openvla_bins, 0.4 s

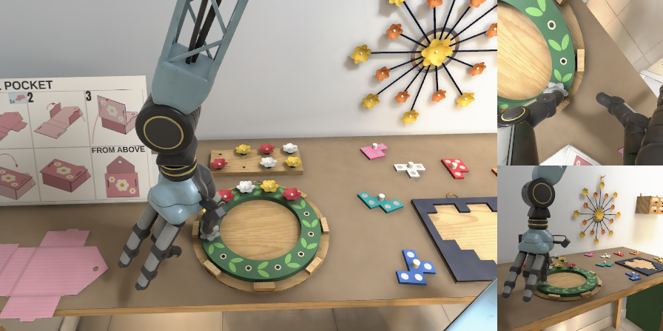R -113 142 658, 0 77 64, -72 45 -53, 54, tips 0 -40 175, 30 124 157, 0 38 178, -30 125 157. Camera 593, -1 -77 -64

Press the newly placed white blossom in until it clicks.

130 103 128 128 128 128 91 128 128 128 128 128 128 128 128 128 128 128 128
